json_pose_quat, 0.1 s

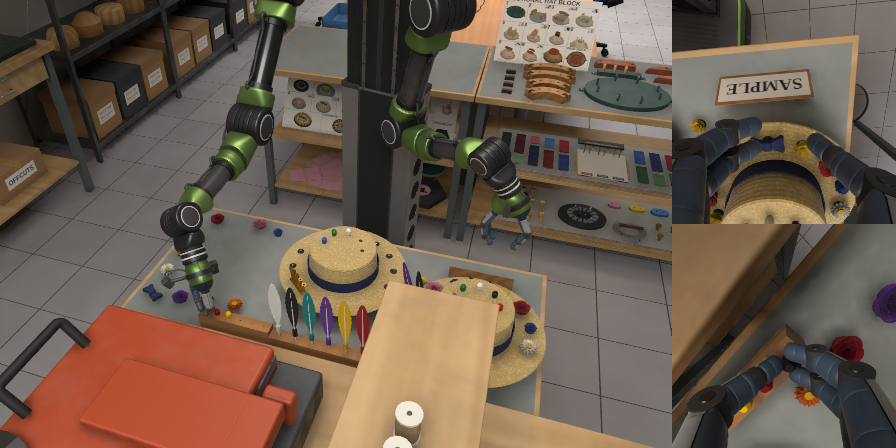R 672 -85 69, 1 0 -100, -50 -87 0, 2, tips 0 -9 145, 12 8 146, -12 11 146. L 191 488 170, 0 0 -100, -3 100 0, 40, tips 0 29 146, 12 -28 146, -12 -28 146. Base. Camera 1324 677 1086, -67 -40 -62, -51 86 -1
{"right": {"position": [0.672, -0.085, 0.069], "rotation": [0.001, 0.966, -0.259, 0.004], "gripper": 0.002, "thumb": [0.000, -0.009, 0.145], "index": [0.012, 0.008, 0.146], "middle": [-0.012, 0.011, 0.146]}, "left": {"position": [0.191, 0.488, 0.170], "rotation": [0.001, -0.015, 1.000, 0.000], "gripper": 0.040, "thumb": [0.000, 0.029, 0.146], "index": [0.012, -0.028, 0.146], "middle": [-0.012, -0.028, 0.146]}, "base": [0.000, 0.000, 0.000]}

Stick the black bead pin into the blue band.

{"right": {"position": [0.672, -0.085, 0.068], "gripper": 0.000, "thumb": [0.000, -0.003, 0.142], "index": [0.012, 0.003, 0.144], "middle": [-0.012, 0.005, 0.144]}, "left": {"position": [0.191, 0.488, 0.171], "gripper": 0.039, "middle": [-0.012, -0.028, 0.147]}}
